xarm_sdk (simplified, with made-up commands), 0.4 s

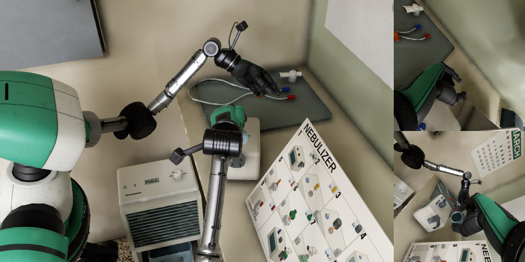R 516 71 245, 36 36 -86, -3 93 38, 19, tips 15 24 125, 16 69 125, 6 45 64, -10 43 57, -22 42 51. L 689 293 198, 38 -88 -30, -67 -48 56, 15, tips 15 -26 124, 15 -68 125, 6 -43 75, -10 -40 66, -22 -39 60. Base. Camera 363 -643 867, 8 77 -64, 99 -15 -7
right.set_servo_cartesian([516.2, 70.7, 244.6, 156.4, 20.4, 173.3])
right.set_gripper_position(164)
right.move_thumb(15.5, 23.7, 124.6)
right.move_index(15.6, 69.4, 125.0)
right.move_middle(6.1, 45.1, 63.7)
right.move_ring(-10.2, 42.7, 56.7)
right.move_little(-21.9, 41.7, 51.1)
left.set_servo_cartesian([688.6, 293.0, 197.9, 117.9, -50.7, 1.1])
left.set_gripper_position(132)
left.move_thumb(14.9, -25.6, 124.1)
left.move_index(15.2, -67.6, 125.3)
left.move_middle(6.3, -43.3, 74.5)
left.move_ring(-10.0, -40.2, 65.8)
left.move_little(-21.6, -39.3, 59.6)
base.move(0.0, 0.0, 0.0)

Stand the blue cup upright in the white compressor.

right.set_servo_cartesian([519.8, 76.3, 241.3, 154.2, 5.6, 162.7])
right.set_gripper_position(27)
right.move_thumb(16.1, 31.0, 123.4)
right.move_index(16.3, 62.7, 123.6)
right.move_middle(6.1, 44.9, 63.4)
right.move_ring(-10.7, 42.3, 56.2)
right.move_little(-21.5, 41.7, 51.1)
left.set_servo_cartesian([700.3, 392.0, 166.1, 141.3, -53.2, -7.9])
left.set_gripper_position(138)
left.move_thumb(14.7, -25.0, 124.2)
left.move_index(15.0, -68.2, 125.4)
left.move_middle(6.2, -43.4, 74.8)
left.move_ring(-9.8, -40.2, 65.3)
left.move_little(-21.4, -39.3, 59.7)
